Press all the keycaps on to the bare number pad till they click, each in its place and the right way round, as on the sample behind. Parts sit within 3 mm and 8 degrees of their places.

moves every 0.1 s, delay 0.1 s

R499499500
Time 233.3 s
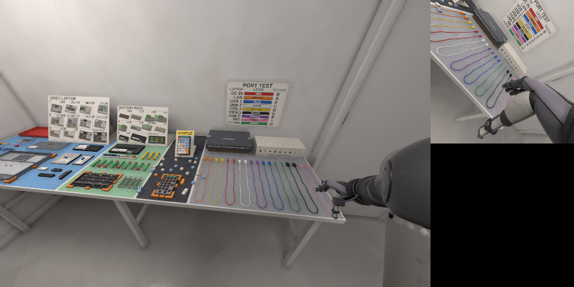C532 R593603321500600500510500599080t513490603i518589604m503590605r489590602e544517262 E506533

E493510
E476534
E457560
E448573
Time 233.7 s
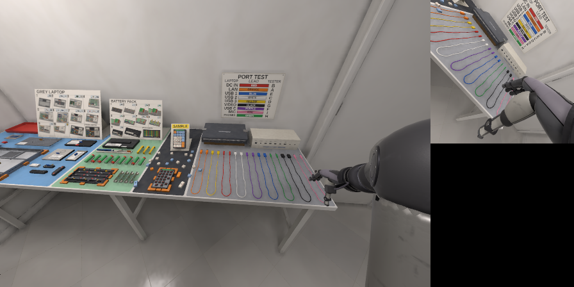C537 R587601327500600500505500600080t513490603i518589604m503590605r489590602e542515265 E503537

E455563
hold
hold
hold
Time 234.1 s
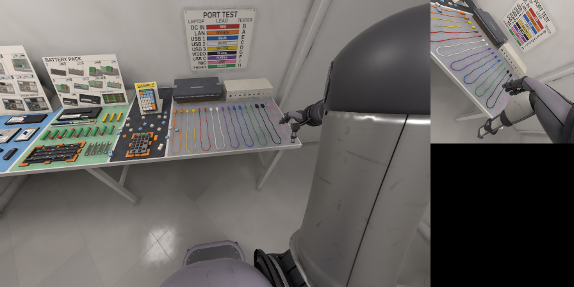C551 R568596345500600500487500599080t513490603i518589604m503590605r489590602e534510276 E492551

hold
hold
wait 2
B502501501
B509504506
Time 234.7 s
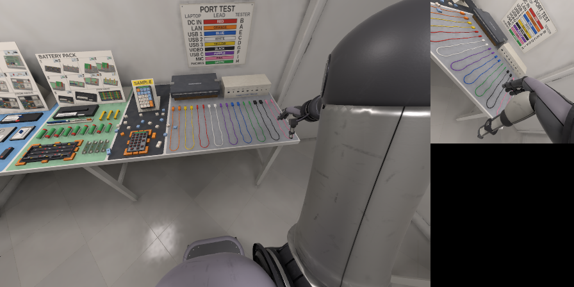C552 R567595346500600500486500599080t513490603i518589604m503590605r489590602e534509276 E492552

B519508513
B530512520
B539516525
B546520530
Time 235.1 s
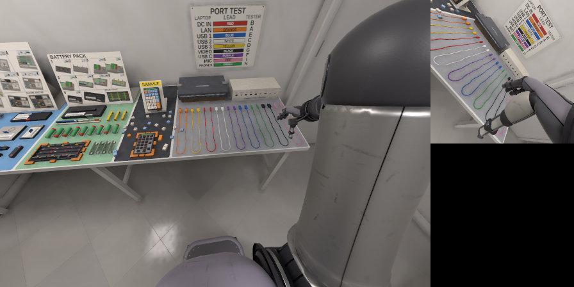C552 R566595346500600500486500599080t513490603i518589604m503590605r489590602e535509275 E492552

B552523535
B557525538
B559525539
B559526540
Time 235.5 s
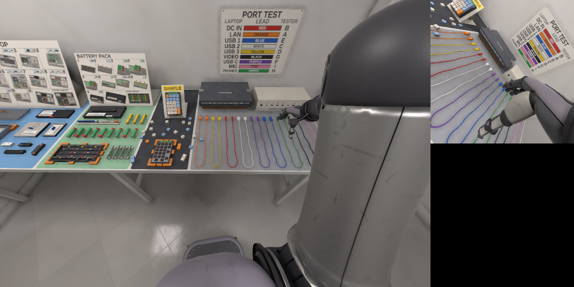C552 R567595346500600500486500599080t513490603i518589604m503590605r489590602e536509273 E492552

B557525539
B554523536
B548521532
B541518528
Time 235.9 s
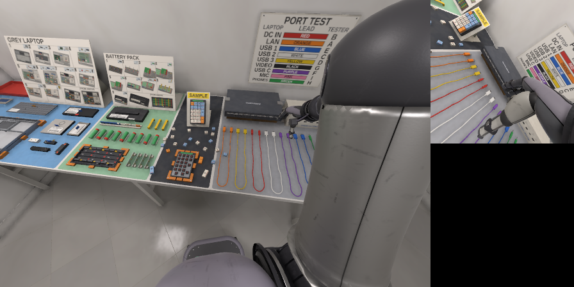C552 R567595346500600500486500599080t513490603i518589604m503590605r489590602e536509273 E492552

B533514522
B524509516
B513505509
hold
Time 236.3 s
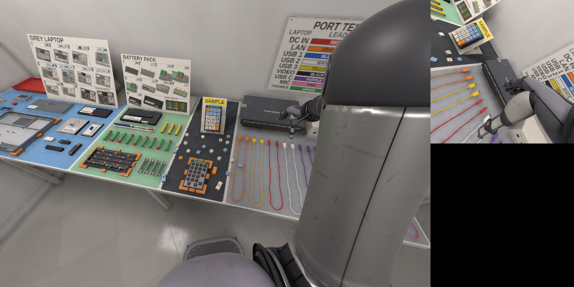C552 R567595345500600500486500599080t513490603i518589604m503590605r489590602e535509274 E492552

hold
hold
hold
hold
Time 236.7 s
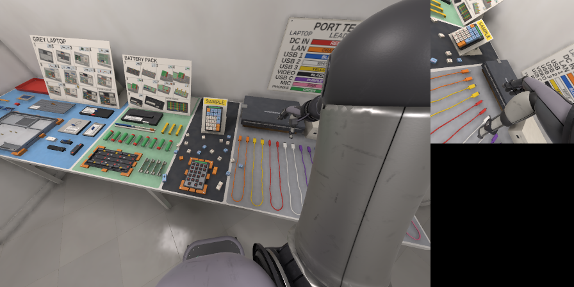C552 R567595346500600500486500599080t513490603i518589604m503590605r489590602e533509277 E492552

hold
hold
hold
Ri499500500m500496500r500499500
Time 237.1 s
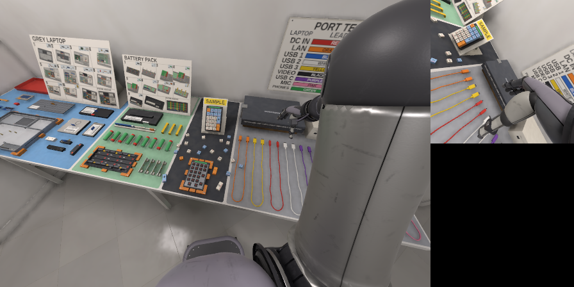C552 R567595346500600500486500599080t513490603i518589604m503590605r489590602e534509277 E492552

Ri498500500m500476497r500485501
Ri496500500m501455480r501459492
Ri496500500m502455466r502447467
Rm501473462r502463457
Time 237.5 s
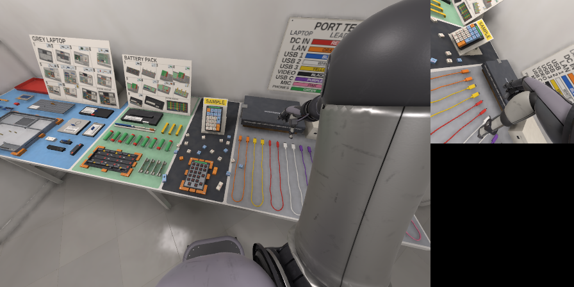C552 R567595346500600500486500599069t513490603i515589604m504554595r490560600e534509276 E492552

Rr502484466
hold
Rr500499494
Rr500500496
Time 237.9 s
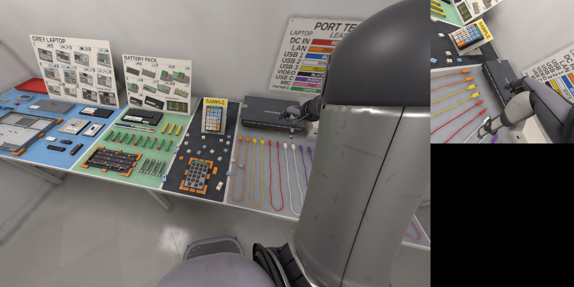C552 R567595346500600500486500599060t513489603i513588604m505537563r492533559e534509276 E492552

R497501499r500501497
R493504499498498501500
R487510499495497502500e503503505
R480517498492494504500e506504507
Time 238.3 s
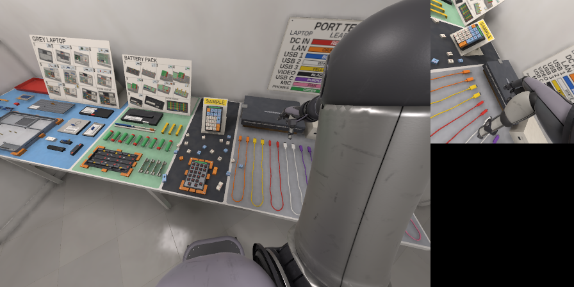C552 R566596346499600498485501599060t513489603i513588604m505537563r492534556e534510277 E492552

R473523496489493505500e508506509
R466528493487491506500e509508512
R460531491485489507500e511510514
R456533488483487507500e513512516
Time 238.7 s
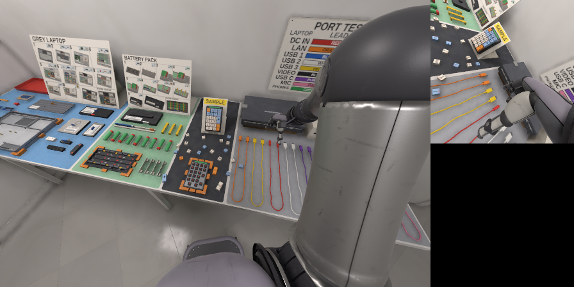C552 R555605344493598484475514596060t513489603i513588604m505537563r492534556e536512280 E492552

R452533486482486507500e515515517
R450533484481485506500e516517518
R449530482481485506500e518519519
R450526482483485505500e519520519
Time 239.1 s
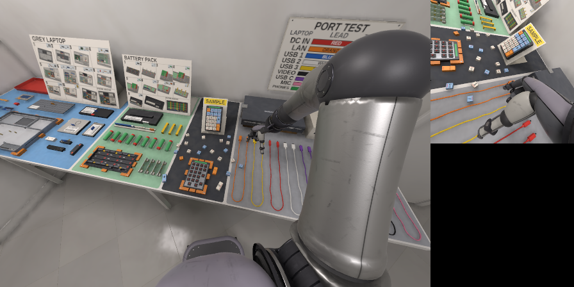C552 R538617338491591460457532584060t513489603i513588604m505537563r492534556e541517286 E492552

R452521484485485504500e520522518
R454516488488486502500e521524517
R458511494492487501500e522525515
R461506500496490500500e523526514
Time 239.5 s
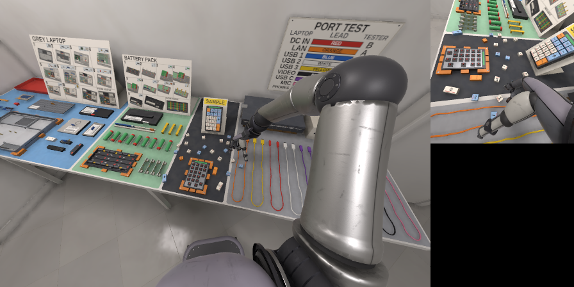C552 R521625332496582442441545567060t513489603i513588604m505537563r492534556e548524292 E492552

R466501508500493500500e523527512
R471497516504496500500e524528510
R478497521508498499500e524529509
R486499524511499499500e525530507
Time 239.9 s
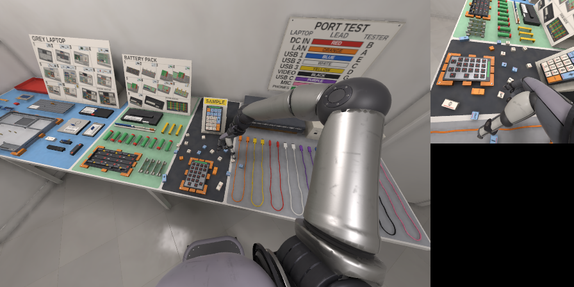C552 R509625336501582442435545562060t513489603i513588604m505537563r492534556e556534297 E492552

R494501527513500499500e525531505
R501500531515502499500e525532503
R507498535516504499500e524531500
R514495538517507499500e523529498
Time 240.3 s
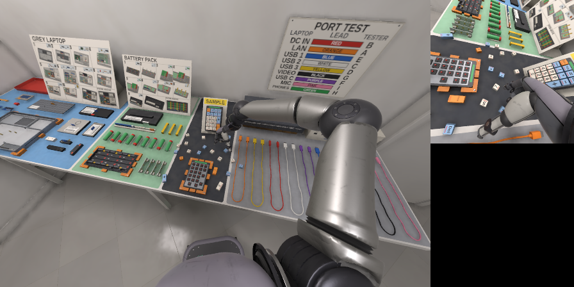C552 R507626345502589454436537568060t513489603i513588604m505537563r492534556e564545299 E492552

R520492540517510499500e522527496
R525490540517512499500e521523494
R529489539517513498500e519521493
R531489535516513498500e517518493
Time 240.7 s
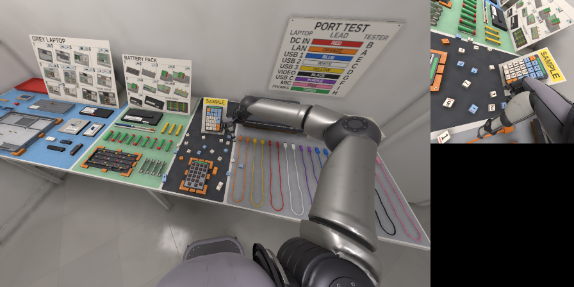C552 R515624362499597476446520582060t513489603i513588604m505537563r492534556e572555298 E492552

R532488531514513498500e515516493
R532489527512513498500e513514493
R529490522510511498500e511511493
R524491517508509498500e508508495
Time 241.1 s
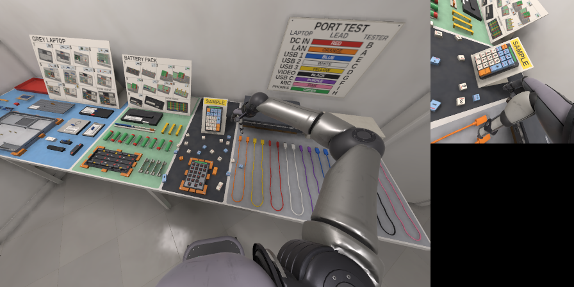C552 R525620373499600491459508591060t513489603i513588604m505537563r492534556e578562296 E492552

R518492512506507499500e507507495
R511495507504504499500e504503497
R506497503e503500497
Re501499499
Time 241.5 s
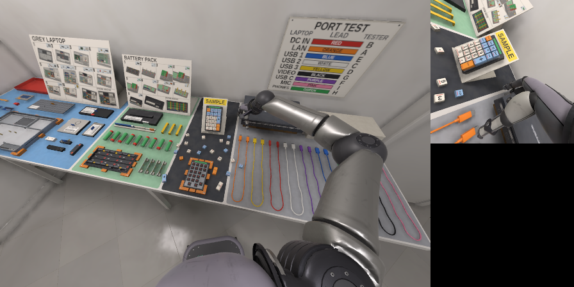C552 R533618379500600499468501595060t513489603i513588604m505537563r492534556e580564294 E492552

hold
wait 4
R498499498
R498498498
hold
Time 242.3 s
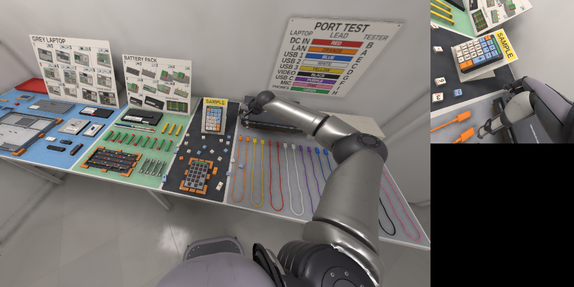C552 R533618379500600500468500595060t513489603i513588604m505537563r492534556e581564294 E492552

hold
R499499499
hold
Rt500502501i500497501
R494500495501497500500t500508500i500491498
R487501489501493500500t500512496i500488493
R473503479501485500500t500512494i500488488
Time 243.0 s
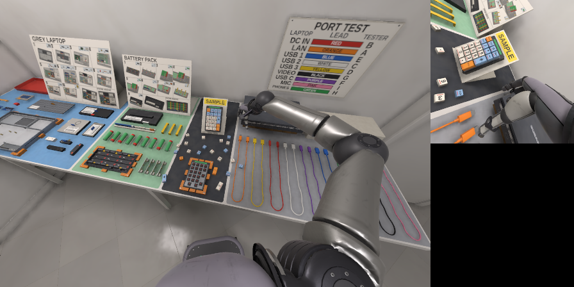C552 R532618378500600500467500594053t513493604i513580605m505537563r492534556e581564294 E492552

R460505469500476500500i500490488
R447508459500468500500i501490493e500505500
R439510452500463500500i501491497e496510504
R434511448500461500500t499495489i500497499
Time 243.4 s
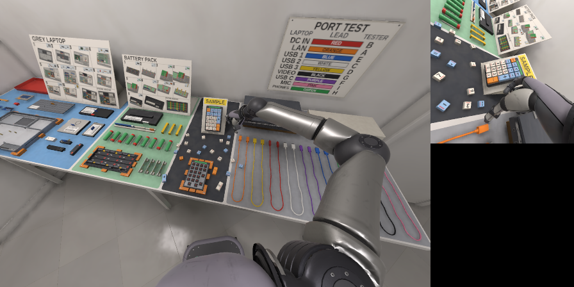C552 R517620366500600501439500579029t513509607i514566592m505537563r492534556e581564293 E492552

R433510447500460500500t499500488i500497500
R433511447499459500500t500509491i500499500
R433510448499459500500t500511495e472511519
R438510451499462500500t500503500i501495499m500500499r500500499e469513518
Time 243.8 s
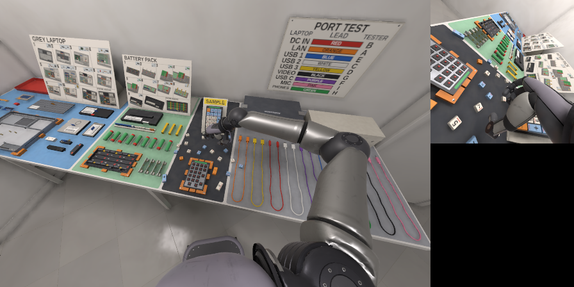C552 R493624348500600501408500540025t513511592i514562591m505537563r492534556e576567297 E492552

R445508457500467501500t500498500i500499500r499500500e469512516
R459506467500475500500t500501499i500498500e474509512
R473504478500484500500t501510497i501494498m500500498r500500498
R486502488500491500500t500503499i500501500m500499500r501500500
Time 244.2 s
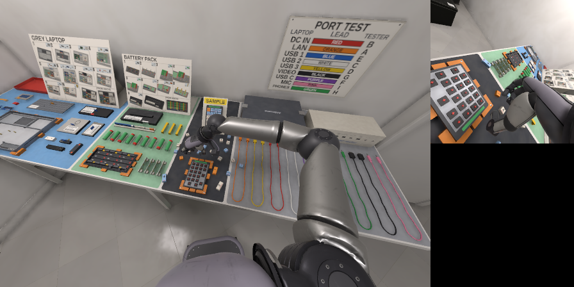C552 R475626333500600501400500502021t513514591i514559591m505537562r491534555e565570303 E492552

Rt500501500i499503501m500500501
Ri499505501r500500501
hold
Ri500501500
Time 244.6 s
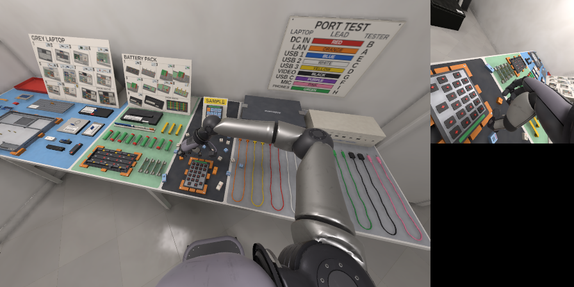C552 R473627332500600501400500496019t513517591i514561591m505537562r492534555e562571305 E492552

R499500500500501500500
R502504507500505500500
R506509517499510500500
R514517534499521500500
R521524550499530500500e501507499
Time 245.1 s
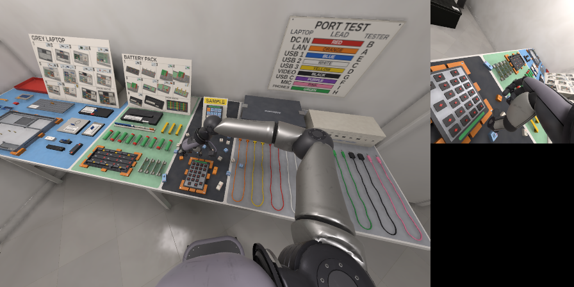C552 R474628334500600500400500502019t513517591i514562591m505537563r492534555e563571305 E492552

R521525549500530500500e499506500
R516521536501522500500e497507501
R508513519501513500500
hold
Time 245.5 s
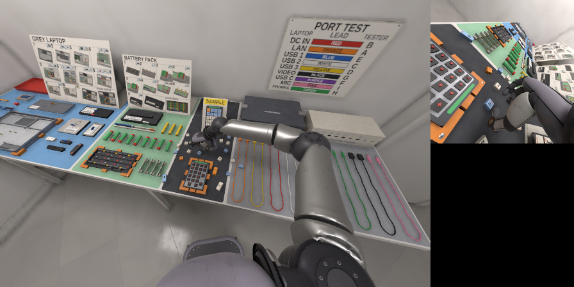C552 R480637350500600499406500535019t513517591i514562591m505537563r492534555e562574304 E492552

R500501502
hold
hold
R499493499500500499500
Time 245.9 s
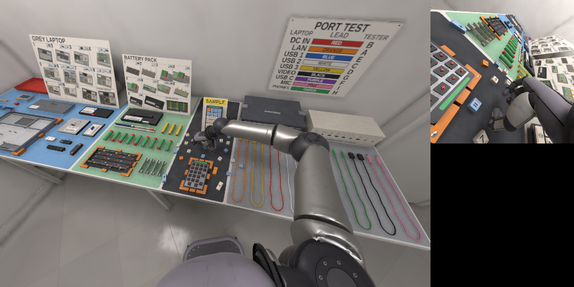C552 R481639353499600500408500539019t513517591i514562591m505537563r492534555e562575304 E492552

R500488497
R504489492501498499500
R510495487501496500500
R513503484500495500500
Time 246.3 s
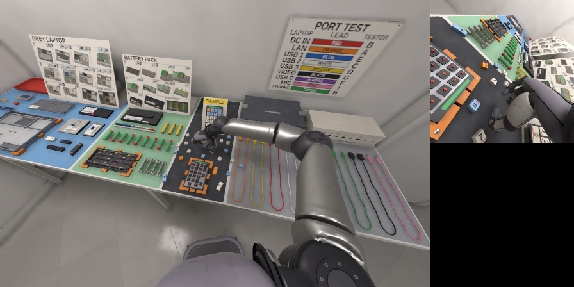C552 R482636352500600500408500539019t513517591i514562591m505537563r492534555e563573304 E492552

R513509485500495500500
R508509489
R503505495500498500500
R500501498
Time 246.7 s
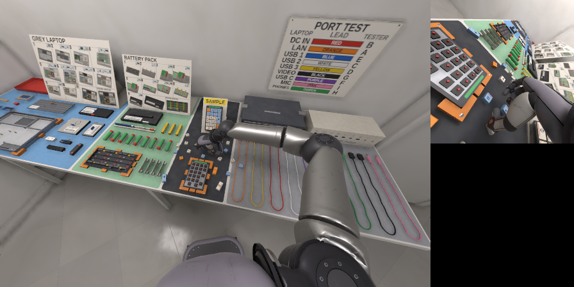C552 R487638347500600500406500533019t513517591i514562591m505537563r492534555e568573302 E492552

hold
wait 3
R498501498
R497502496
R496503495
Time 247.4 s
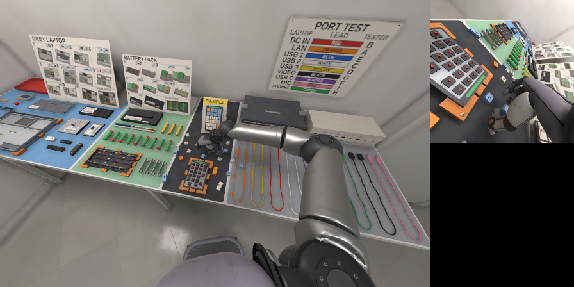C552 R487639347500600500406500533019t513517591i514562591m505537563r492534555e568574302 E492552

R496503495500501500500
R495503495
R495503495
R497504496e499505500
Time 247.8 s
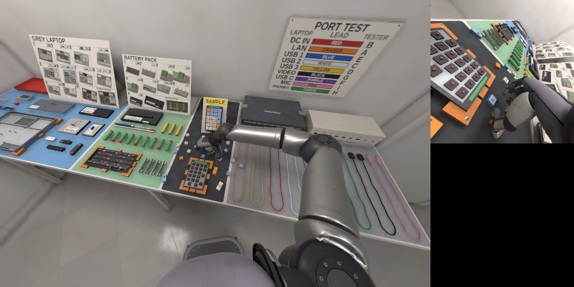C552 R486640345500600500406500534019t513517591i514562591m505537563r492534555e568574302 E492552

R498506497
R500507498
R499506499
R499506499
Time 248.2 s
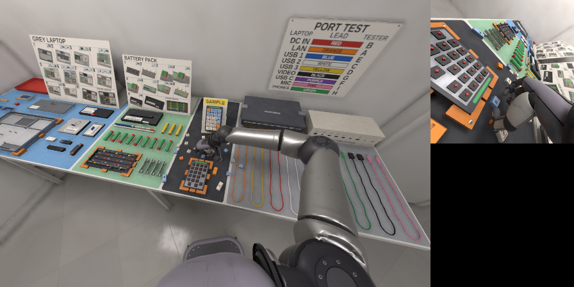C552 R485643344500600500406500534019t513517591i514562591m505537563r492534555e568576302 E492552

R499505499
R499504499
R500503500
R500503500
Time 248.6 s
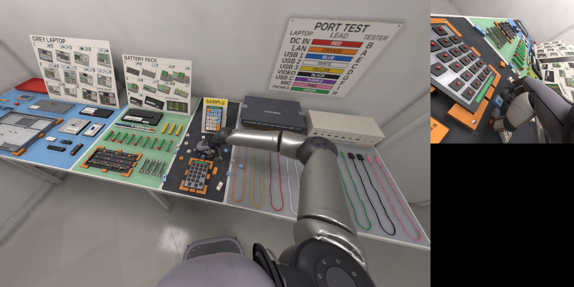C552 R485645344500600500406500534019t513517591i514562591m505537563r492534555e567576302 E492552

R499503500
R499503499
R499503499
R500503499
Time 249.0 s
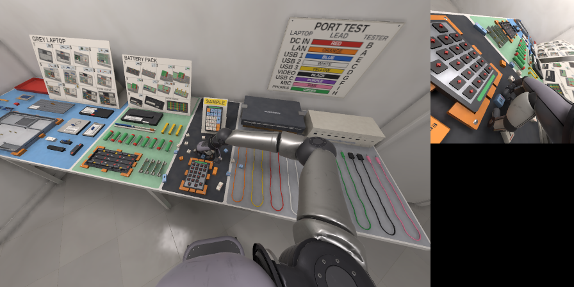C552 R485646344500600500406500534019t513517591i514562591m505537563r492534555e567577302 E492552

R500503499
R499499499
hold
hold
hold
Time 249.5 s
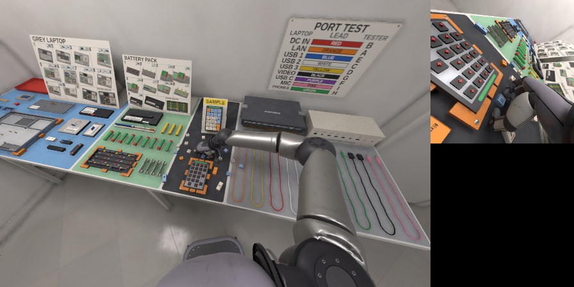C552 R485647344500600500406500534019t513517591i514562591m505537563r492534555e567577302 E492552

hold
hold
R500497500
R499494500
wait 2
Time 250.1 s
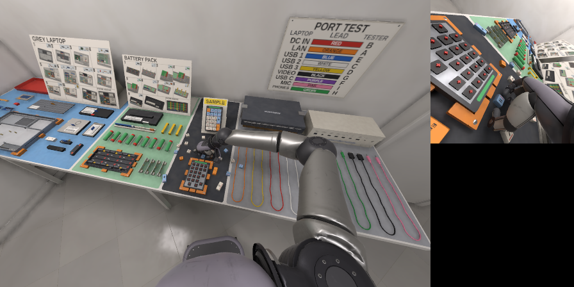C552 R485645344500600500406500534019t513517591i514562591m505537563r492534555e567577302 E492552

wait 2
Rt501505500i500495500
R499500500
Ri501495500
Ri501495500
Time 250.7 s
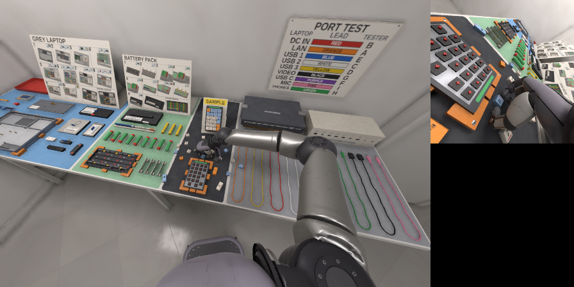C552 R485645344500600500406500534015t514520591i514558592m505537562r492534555e567576302 E492552

R499500499t500501500i500495500
Rt500502500i500495500
Rt500503500i500495500
Rt501504500i501495500
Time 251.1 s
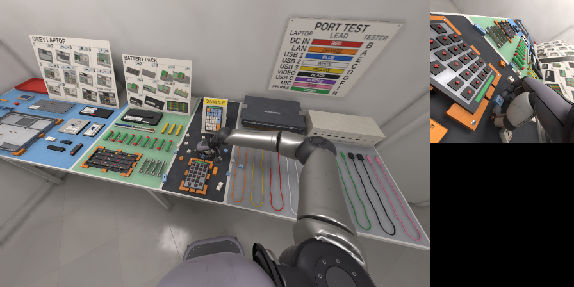C552 R485645344500600500406500534009t514523591i515553592m505537562r492534555e567576302 E492552

Ri501495500
Rt500500499i500498499
Rt500502498i500497498m500500498r500500498
R500499499m500500497
R500493500t500505498i500496498r500500497
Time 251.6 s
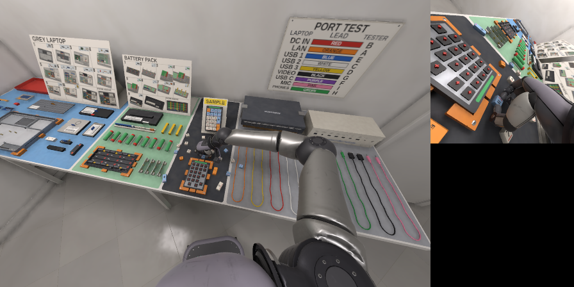C552 R485645344500600500406500534007t515524591i515550592m505537561r492534554e567576302 E492552

R499486499500499500500i501496498m500500497
R499476498500495500500r500500498
R498471496500488500500t500503499m500500497r500500498
R498474492500477500500
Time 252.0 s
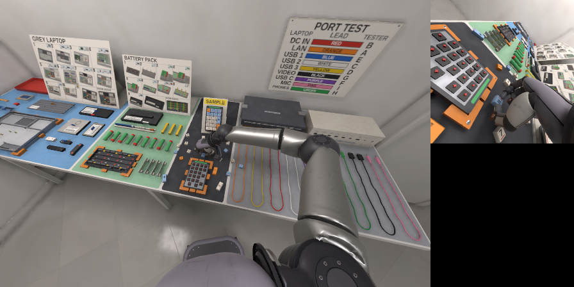C552 R485640344500600500405500530006t514525591i515550592m505537558r492534552e567574302 E492552

R498483489500467499500e494509502
R498492486500457500500m500500499r500501499
R498497484499451500500
R498499483499447500500
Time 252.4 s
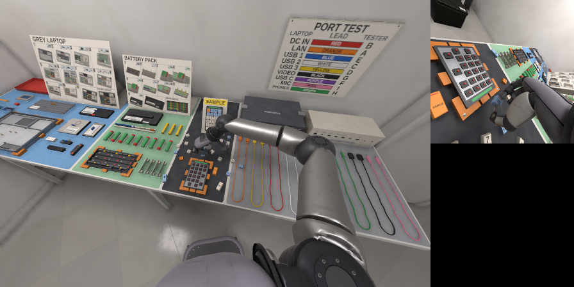C552 R484635340501600500401501488006t514525591i515550592m505537556r492534550e566576303 E492552

R497499483500446500500e467508510
R497499483500446501500e463508510
R498499483500447500500
R498499484500452500500
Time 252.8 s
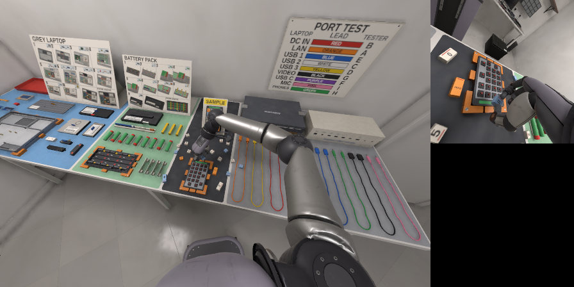C552 R484634334500600500430500428006t514525591i515550592m505537556r492535550e555579306 E492552

R498500486500458499500
R499505489500470499500
R499508493500480500500
R500507496500490500500
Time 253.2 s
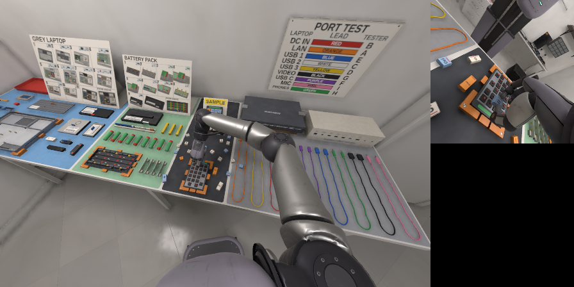C552 R483635330500600500472500404006t514524591i515550592m505537556r492535550e544579308 E492552

hold
hold
hold
R498501499500499500500
R497503499501498500500
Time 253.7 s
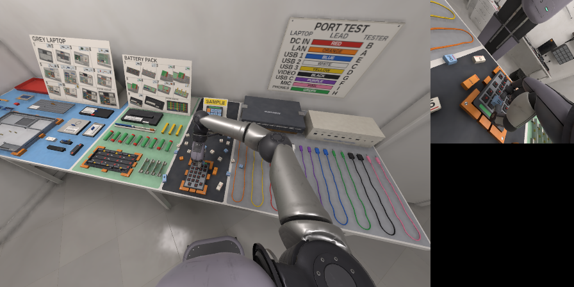C552 R483637329500600500477500403006t514524591i515550592m505537556r492535550e542579308 E492552

R497504499501498500500
R498504499
R499505499500499500500
R499505499
